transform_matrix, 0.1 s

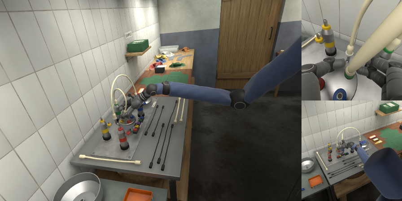R 1006 -676 132, 83 -10 -55, -5 -99 10, 24, tips 0 -25 159, 15 22 160, -15 21 160. Base. Camera 882 290 701, -7 -88 -47, -98 15 -12
matrix: 0.552 -0.055 0.832 1.006 0.050 -0.994 -0.098 -0.676 0.832 0.096 -0.546 0.132; gripper: 0.024; thumb: 0.000 -0.025 0.159; index: 0.015 0.022 0.160; middle: -0.015 0.021 0.160
base: 0.000 0.000 0.000

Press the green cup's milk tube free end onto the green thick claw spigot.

matrix: 0.450 -0.125 0.884 1.002 -0.018 -0.991 -0.132 -0.676 0.893 0.044 -0.448 0.139; gripper: 0.033; thumb: 0.000 -0.032 0.159; index: 0.015 0.024 0.160; middle: -0.015 0.025 0.160
